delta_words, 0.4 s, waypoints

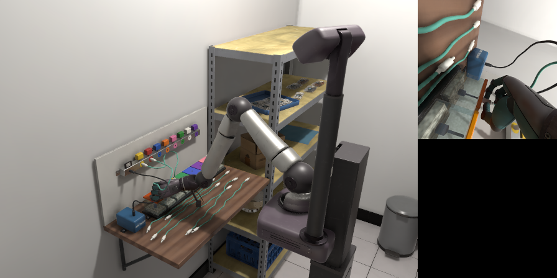R -243 894 1415, -78 34 53, -59 -9 -80, 0, tips 18 37 108, 22 57 111, 7 44 64, -10 42 57, -22 41 52. Base. Camera 1854, 0 41 91, 100 0 0

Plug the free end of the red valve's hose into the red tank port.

R right 2 down 1 away 2 tipaway 0 open 53t498464516i492536514m500499510r500498508l501498507 B500500500
